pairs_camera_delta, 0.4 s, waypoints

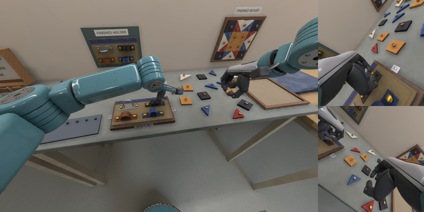R 253 -47 394, 0 70 72, -15 -71 69, 4, tips 18 33 107, 18 61 108, 6 44 74. L 10 -25 499, 0 70 72, -16 71 -69, 3, tips 18 -34 106, 18 -59 107, 6 -44 63. Base. Head -9 46. Camera 381, 0 -70 -72

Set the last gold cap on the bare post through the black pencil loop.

R: grip=-1 thumb thumb_x=+0 thumb_y=+0 thumb_z=+0 index index_x=+0 index_y=+0 index_z=+0 middle middle_x=+0 middle_y=-1 middle_z=+0 | L: position x=+2 y=+10 z=+8 grip=-3 thumb thumb_x=+0 thumb_y=-4 thumb_z=-2 index index_x=+0 index_y=+5 index_z=-2 middle middle_x=+0 middle_y=+0 middle_z=+0
